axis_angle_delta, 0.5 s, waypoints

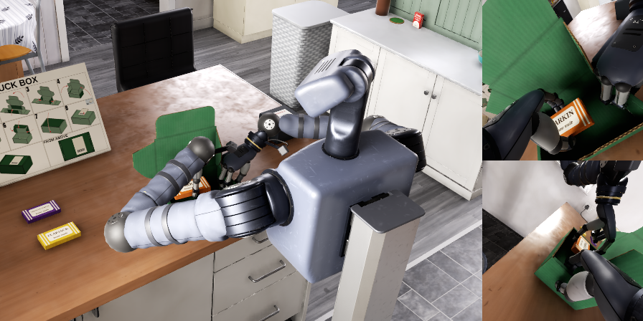R 503 -35 989, 3 15 -99, -5 99 15, 6, tips 16 41 123, 23 62 125, 6 61 123, -10 43 56, -22 42 51. L 528 97 1025, 0 0 -100, -99 11 0, 52, tips 15 -11 125, 24 -77 125, 7 -78 125, -10 -42 56, -22 -42 51. Base. Camera -736 804 2129, 67 -47 -57, -54 -84 6

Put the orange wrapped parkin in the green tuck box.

right position: 0.0 0.0 -0.2; rotation: -0.09 0.99 -0.12 0.5; gripper: 0.1; thumb: 0.0 1.1 -0.4; index: -0.1 -0.6 -0.2; middle: 0.0 -0.2 -0.1; ring: 0.0 0.0 0.0; little: 0.1 0.0 0.0
left position: 0.2 -0.4 -4.5; rotation: 0.14 -0.02 0.99 1.0; gripper: 3.7; thumb: 0.1 -1.2 -0.1; index: -0.1 0.6 -0.1; middle: 0.0 0.6 -0.1; ring: 0.0 0.0 0.0; little: 0.1 0.2 0.1
base: 0.0 0.0 0.1
